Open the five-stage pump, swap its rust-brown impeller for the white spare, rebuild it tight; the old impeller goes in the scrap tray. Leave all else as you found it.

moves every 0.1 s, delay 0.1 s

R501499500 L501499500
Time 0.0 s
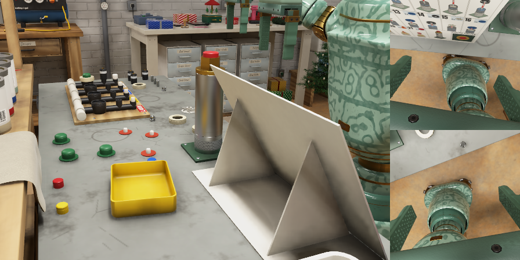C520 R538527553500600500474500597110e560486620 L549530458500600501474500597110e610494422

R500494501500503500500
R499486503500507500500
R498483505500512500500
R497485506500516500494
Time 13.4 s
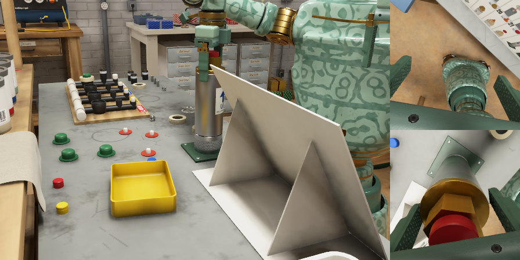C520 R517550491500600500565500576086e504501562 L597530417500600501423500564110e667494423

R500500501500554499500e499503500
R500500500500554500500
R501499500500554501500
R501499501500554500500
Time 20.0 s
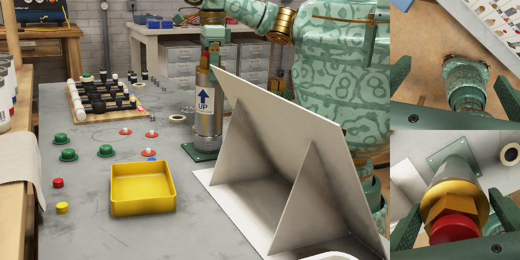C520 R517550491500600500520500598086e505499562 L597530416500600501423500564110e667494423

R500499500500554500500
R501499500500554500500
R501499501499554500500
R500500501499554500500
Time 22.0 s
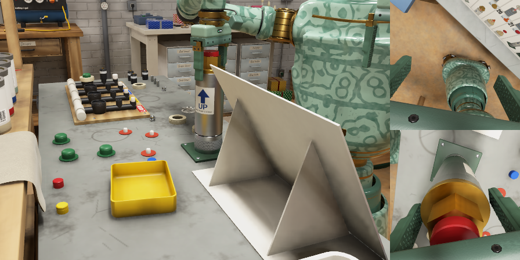C520 R516550491500600500439500421086e502513560 L597530417500600501423500564110e667494423

R501499501500500500460
R500499501500500500460
R500499501500500500490
R500499501500499500490
R500499501500485500490
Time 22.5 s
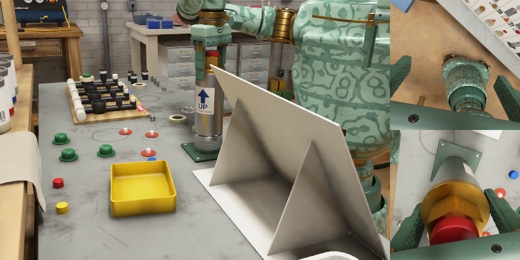C520 R517550491500600500439500421075e502513560 L597530416500600501423500564110e667494423

R500499501500463500500
R500499501500450500500
R500499501500447500500
R500499500500446500500
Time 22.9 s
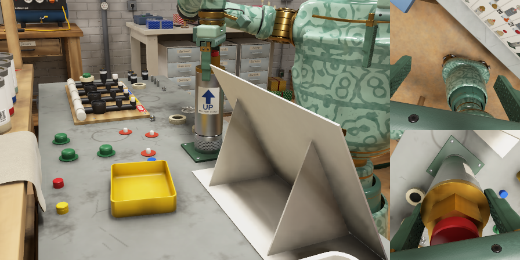C520 R517550491500600500492500400075e502510561 L597530417500600501423500564110e667494423

R500499500500446500500
R500499500500446500500
R500499500500446500500
R500499500500446501500
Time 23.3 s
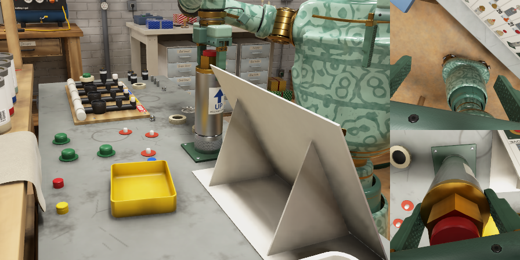C520 R516550491500600500576500435075e503506561 L597530417500600501423500564110e667494423

R501499500500446501500
R501499499500446501500
R501499499500446501500
R501499499500446501500
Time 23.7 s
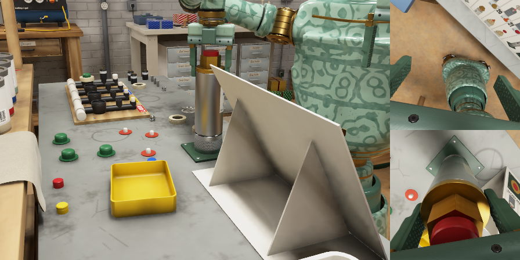C520 R516550491500600500600500502075e503503562 L597530417500600501423500564110e667494423

R501499499500446501500
R501499499500446501500
R502499499499445500500
R502499499499445500500
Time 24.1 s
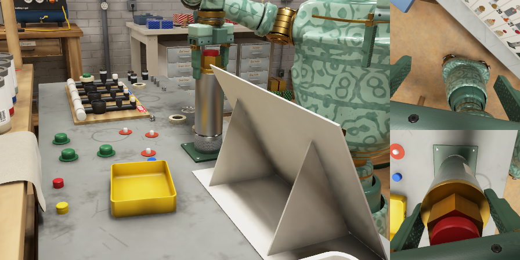C520 R516550491500600500566499575075e504501562 L597530417500600501423500564110e667494423

R502499499499446500500
R502499500499446500500
R502499500499446500500
R502499500499446500500
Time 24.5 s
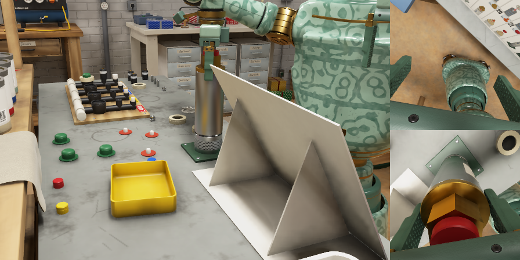C520 R516550491500600500488500599075e505499562 L597530416500600501423500564110e667494423

R502499500499446500500
R502499500499460500500
R502499500499483500500
hold
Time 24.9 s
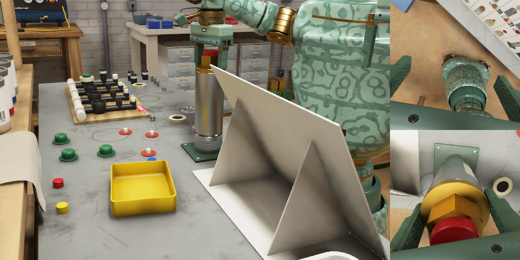C520 R516549491500600500429500571075e505497562 L597530416500600501423500564110e667494423

hold
R502499501499500500511
hold
hold
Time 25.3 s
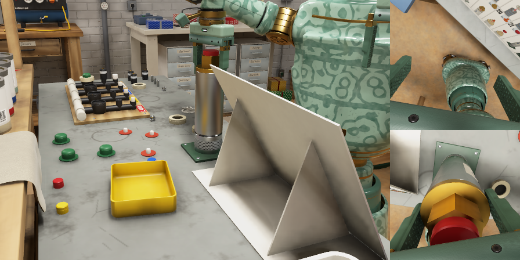C520 R517549491500600500429500570086e505497563 L597530417500600501423500564110e667494423

hold
R500500500500505500500
R501500500500525500500
R501499500500544500500
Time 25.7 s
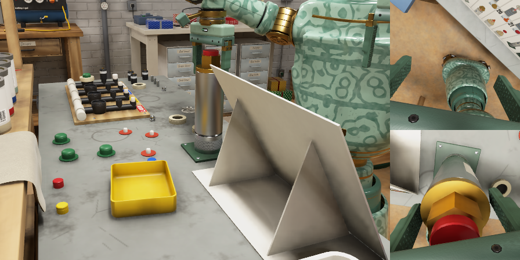C520 R517549491500600500442500581086e505498562 L597530417500600501423500564110e667494423

R500499501500552500500
R500500501500553500500
R500500500500553500500
R501499500500553500500
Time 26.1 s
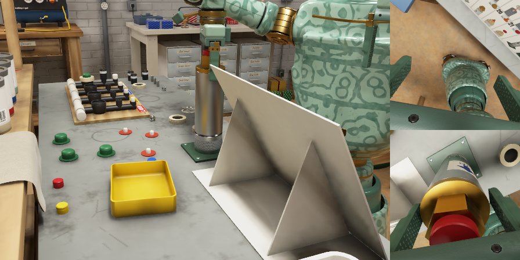C520 R516549491500600500508500600086e505500562 L597530417500600501423500564110e667494423

R501499500499553500500e499502502
R501500501499553500500
R500500501500553500500
R500500500500553500500
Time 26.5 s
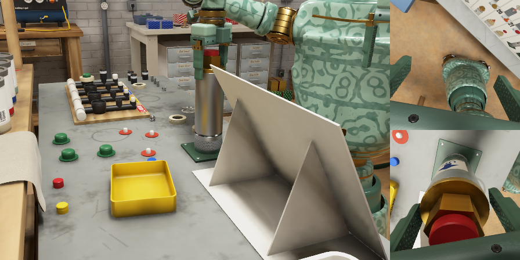C520 R516549491500600500584500554086e504501562 L597530417500600501423500564110e667494423

R500499500500553500500
R501499501500552500500
R501500501500553500500
R501500501499553500500
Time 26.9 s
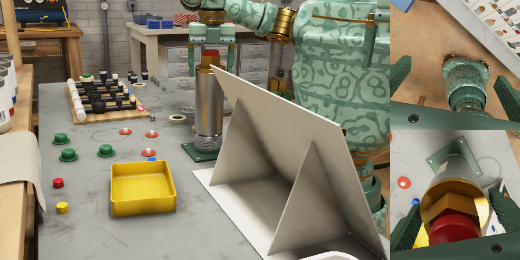C520 R517549491500600501599500487086e503504561 L597530417500600501423500564110e667494423

R500499500499553500500
R500499500500553500500
R500500501500553500500
R501500501500553500500
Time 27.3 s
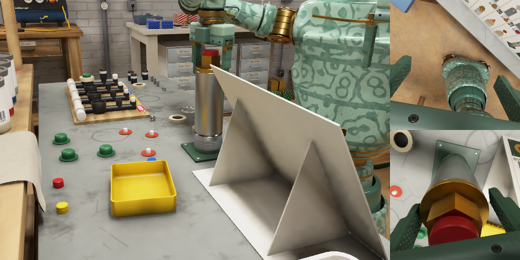C520 R516550491500600500550500413086e503507561 L597530416500600501423500564110e667494423

R500499501500553500500
R500499500500553500500
R501500500500553500500
R501500500500547500500
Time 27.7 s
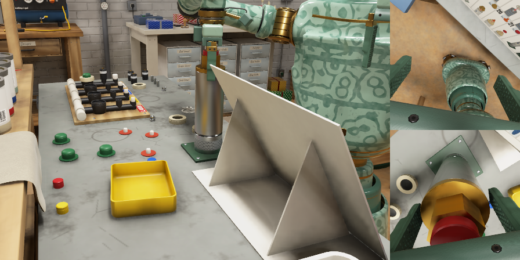C520 R516549491500600500481500402086e502510560 L597530417500600501423500564110e667494423

R500499500500528500500
hold
hold
R501500501500499500460
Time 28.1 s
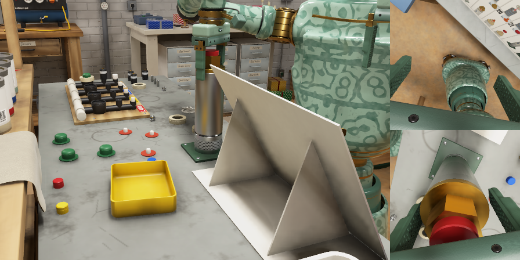C520 R516549491500600500448500414086e502511560 L597530417500600501423500564110e667494423

R501500501500500500460
R500500501499500500460
R500500501499500500490
R500499501500495500490
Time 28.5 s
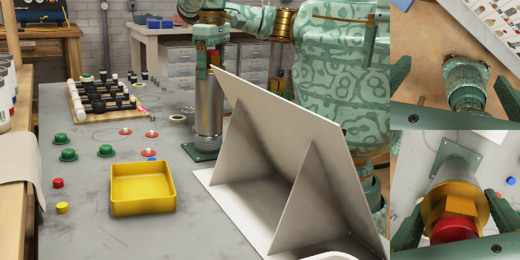C520 R517549491500600500448500414076e502511560 L597530416500600501423500564110e667494423

R500499500500475500490
R500498500500456500500
R500498500500448500500
R500497500500447500500
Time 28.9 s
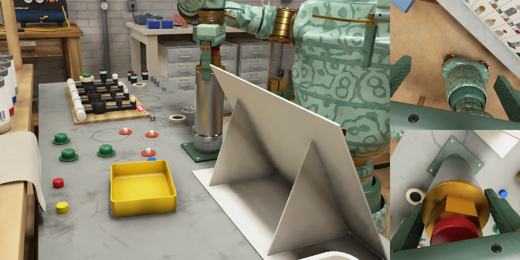C520 R517549491500600500502500400076e502509560 L597530417500600501423500564110e667494423

R500496500500448500500
R500496500500448500500
R500495500500447500500
R500494500500447500500
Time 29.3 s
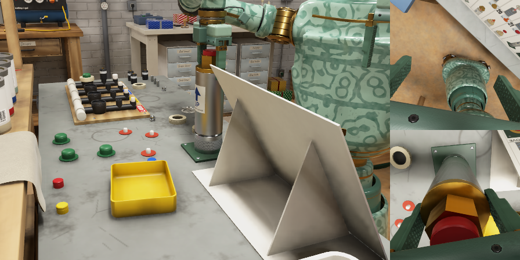C520 R516549491500600500574500433076e503505561 L597530417500600501423500564110e667494423

R501494500500447500500
R501493499500448500500
R501493499500448500500
R501492499500447500500
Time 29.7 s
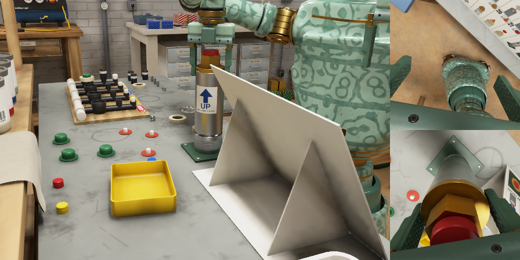C520 R516549491500600500600500508076e504503562 L597530417500600501423500564110e667494423

R501491499500447500500
R501491499500448500500
R502490499500448500500
R502490499500447500500
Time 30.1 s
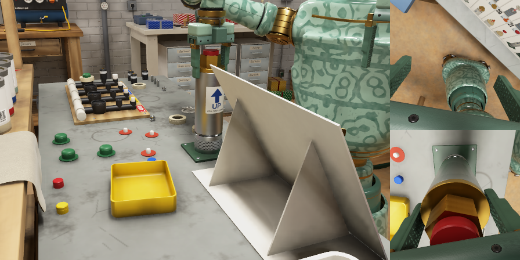C520 R516549491500600500571500571076e504500562 L597530416500600501423500564110e667494423

R502489499500447500500
R502488500500447500500
R502488500500447500500
R502487500500448500500
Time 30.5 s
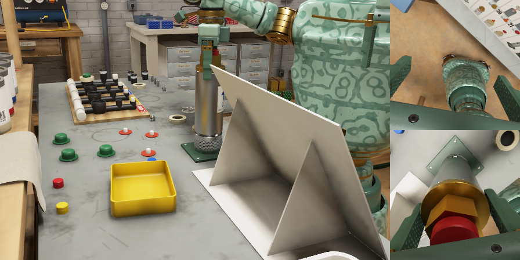C520 R516549491500600500496500600076e505498562 L597530416500600501423500564110e667494423

R502487500500448500500
R502486500499453500500
R502488501500472501500
R501496500500491500500
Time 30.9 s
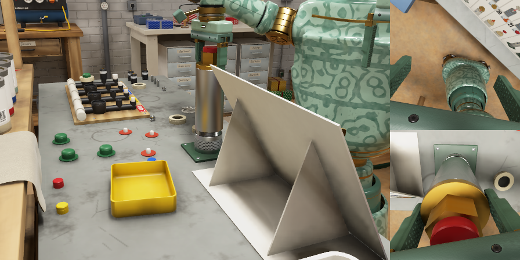C520 R516546491500600500430500571076e506495562 L597530417500600501423500564110e667493423

R501494500
hold
hold
hold
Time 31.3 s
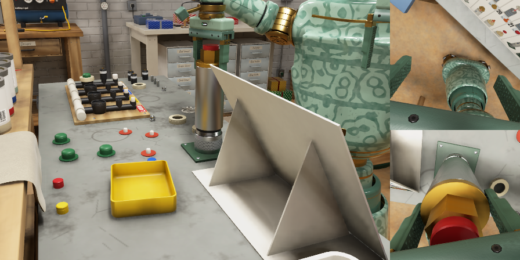C520 R516546491500600500429500570076e506495562 L597530416500600501423500564110e667494423

R501493501
R501484501
R501473501
R502465501499501501500
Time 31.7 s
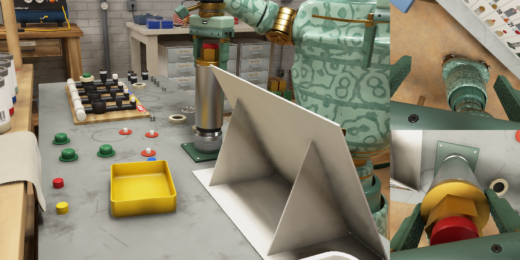C520 R516541491501600501429500570076e507493562 L597530416500600501423500564110e667494423

R501461500499504501500
R501461500500510500500
R501462500500516500500
R501462501499519500500
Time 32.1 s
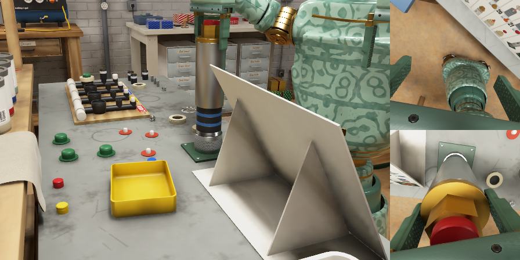C520 R516525491501600501440500580076e512485561 L597530416500600501423500564110e667494423

R501462501499519501500
R501462501500518501500
R500463501500517500500
R495468504499512500500
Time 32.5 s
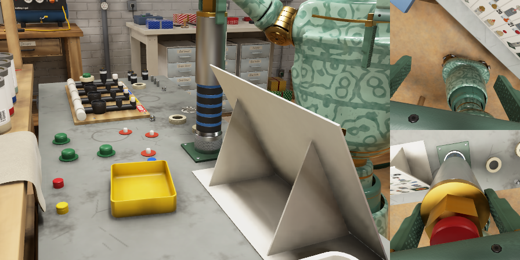C520 R516512491500600501462500592076e517477560 L597530416500600501423500564110e667494423

R487475509499508501500
R475484517500510501500
R464493523500514500500
R457501527499516500500
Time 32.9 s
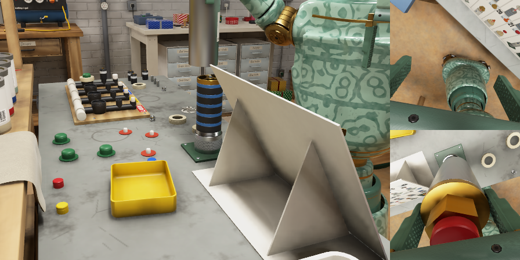C520 R505504497500600500481500598076e518475563 L597530416500600501423500564110e667494423

R455507529500517501500
R456512529500517501500
R458515528500517500500
R458517528500516500500
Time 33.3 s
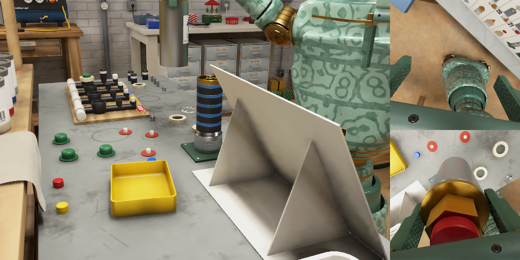C520 R488510507500600500504500600076e514480571 L597530416500600501423500564110e667494423

R458519527500516501500
R459521527500516500500
R460523526500515500500
R462526526501515501500
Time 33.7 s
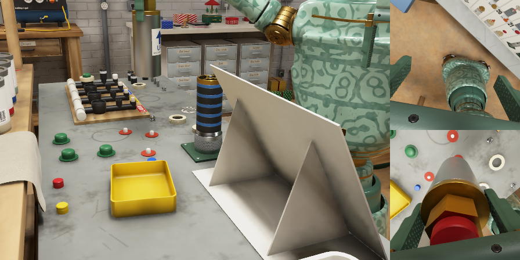C520 R466522520501600499531501595076e509488574 L597530416500600501423500564110e667494423

R463527525501515501500
R465529524500514500500
R467532522500513500500
R470536520501512501500
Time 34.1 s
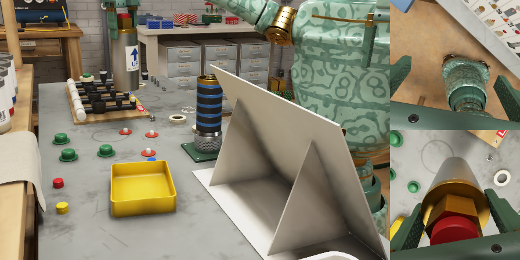C520 R449536530501600499551500586076e505497574 L597530417500600501423500564110e667494423

R474539517501510501500
R483542513500507500500
R491542508500504500500
R498533504
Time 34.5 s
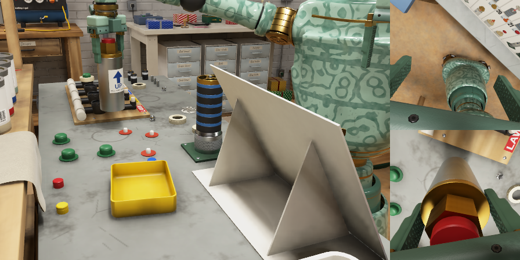C520 R440554535500600499561501579076e502507574 L597530416500600501423500564110e667494423

R502523501
R503514499
R503507500
R503501500
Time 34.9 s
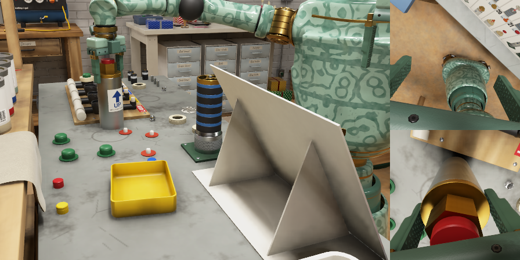C520 R439565536500600499561501579076e501511575 L597530417500600501423500564110e667493423

hold
hold
R501496500500500500500
hold
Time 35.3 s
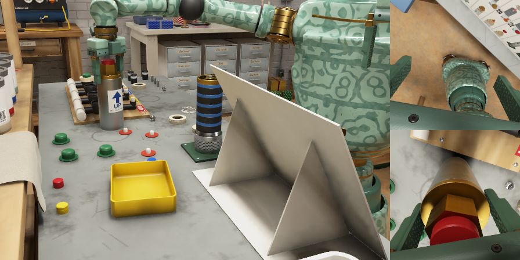C520 R440565536500600499561501579076e501511575 L597530417500600501423500564110e667494423

R501496500
hold
R501495500500500500500
hold
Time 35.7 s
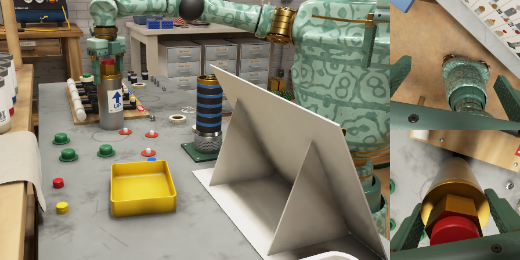C520 R439565536500600499561500579076e501511575 L597530417500600501423500564110e667494423

hold
R502495501
hold
R502498500500500500524
